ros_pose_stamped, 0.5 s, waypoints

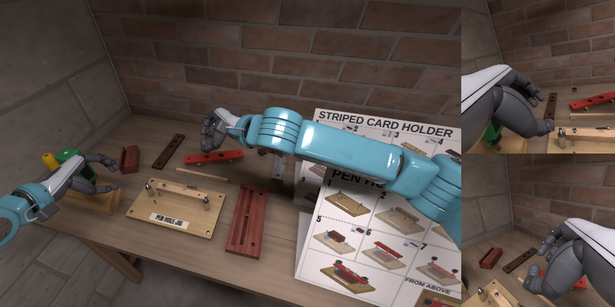R 509 73 1109, 6 69 -72, 99 7 15, 10, tips 17 29 106, 18 65 108, 7 44 75. L 446 291 1044, 42 -52 -75, -91 -22 -36, 34, tips 15 -22 124, 21 -71 125, 4 -72 125. Base. Head 0 45. Camera 126 0 1442, 71 0 -70, 0 -100 0
right_pose: {position: {x: 0.5089, y: 0.0731, z: 1.1092}, orientation: {x: -0.611, y: -0.698, z: -0.302, w: 0.219}}
right_gripper: {position: 0.0098}
right_thumb: {thumb_x: 0.0174, thumb_y: 0.0295, thumb_z: 0.1064}
right_index: {index_x: 0.0176, index_y: 0.0646, index_z: 0.1080}
right_middle: {middle_x: 0.0066, middle_y: 0.0439, middle_z: 0.0746}
left_pose: {position: {x: 0.4460, y: 0.2909, z: 1.0437}, orientation: {x: 0.697, y: -0.622, z: 0.352, w: 0.057}}
left_gripper: {position: 0.0345}
left_thumb: {thumb_x: 0.0149, thumb_y: -0.0221, thumb_z: 0.1243}
left_index: {index_x: 0.0210, index_y: -0.0714, index_z: 0.1253}
left_middle: {middle_x: 0.0038, middle_y: -0.0717, middle_z: 0.1253}
base: {forward: 0.0000, left: 0.0000, turn_left: 0.000}
head: {pan: 0.002, tilt: 0.781}

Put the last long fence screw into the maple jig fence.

right_pose: {position: {x: 0.3975, y: 0.0640, z: 1.0721}, orientation: {x: -0.514, y: -0.760, z: -0.309, w: 0.250}}
right_gripper: {position: 0.0100}
right_thumb: {thumb_x: 0.0174, thumb_y: 0.0292, thumb_z: 0.1067}
right_index: {index_x: 0.0171, index_y: 0.0646, index_z: 0.1080}
right_middle: {middle_x: 0.0066, middle_y: 0.0440, middle_z: 0.0747}
left_pose: {position: {x: 0.4460, y: 0.2910, z: 1.0439}, orientation: {x: 0.697, y: -0.622, z: 0.352, w: 0.057}}
left_gripper: {position: 0.0344}
left_thumb: {thumb_x: 0.0150, thumb_y: -0.0214, thumb_z: 0.1243}
left_middle: {middle_x: 0.0038, middle_y: -0.0723, middle_z: 0.1257}
base: {forward: -0.0001, left: -0.0002, turn_left: 0.000}
